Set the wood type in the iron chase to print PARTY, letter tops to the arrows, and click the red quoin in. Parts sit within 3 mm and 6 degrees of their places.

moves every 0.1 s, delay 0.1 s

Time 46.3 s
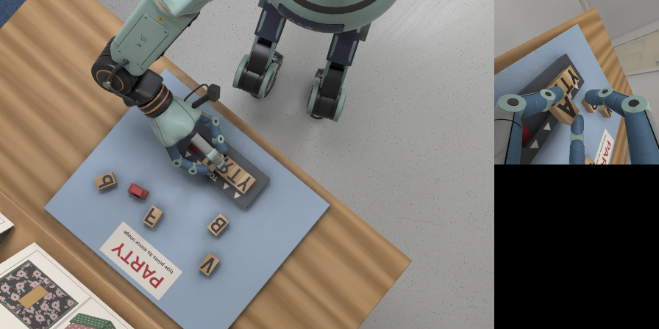C583 R490824293561557445463459417034t500473646i518510644m477514646e501720352

hold
hold
hold
R500507499502501501500
R500513499503502501500
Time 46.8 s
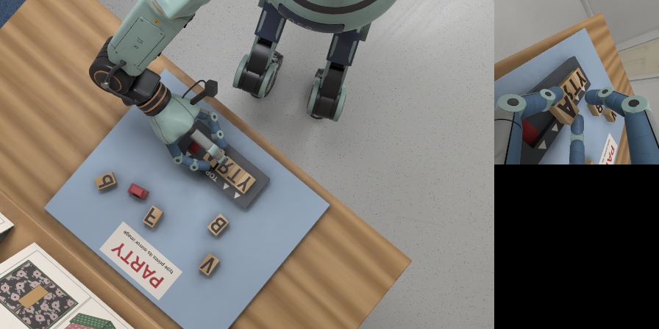C583 R490825295563557447466459415034t500473646i518510644m477514646e500721352

R501513499502502501500
R500508499
R500506500
R500505500
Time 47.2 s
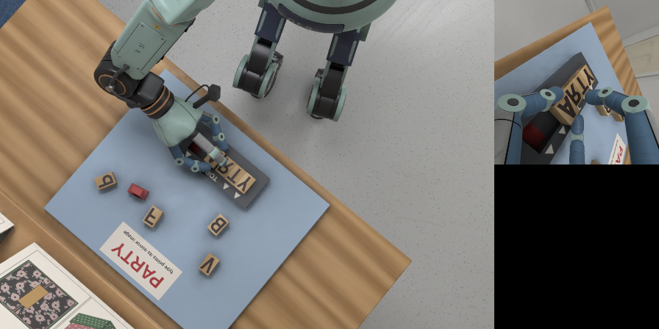C583 R490830295561559447465461415034t500473646i518510644m477514646e499723350

R501504499
R502503498
R503502498m504491497
R502501498
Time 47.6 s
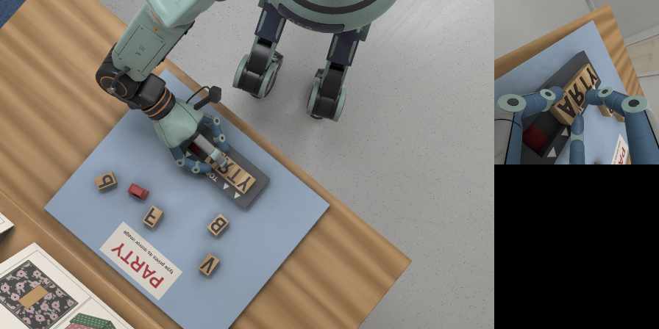C583 R491832294561560447465461415034t500473646i518510644m477514646e498724349

hold
R501500499
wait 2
Rt500505499m504494498
Rt500502499m502498499
Rt500499500i501501500m499501500
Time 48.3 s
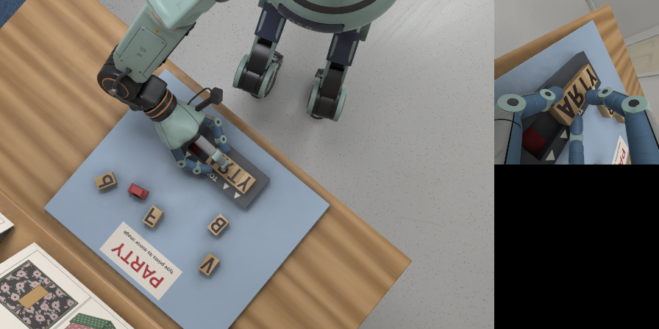C583 R491832294561560447465461415035t500472646i518510644m475514646e498724349

Rt500497500i503502500m497501500
Rt500496500i504502500m497501500
Rm498501500
hold
hold
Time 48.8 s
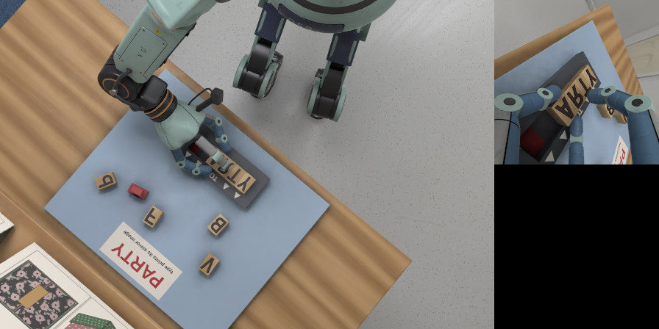C583 R491832294561560447465461415042t500469646i521512644m473515646e498723349

R500500500t500495500i505503501m497502500
R500496500t500494501i506504502
R499491500t500493501i507504502m497502500
R496487500500501500500t500498501i505503502
R490484499500503500500t500501500
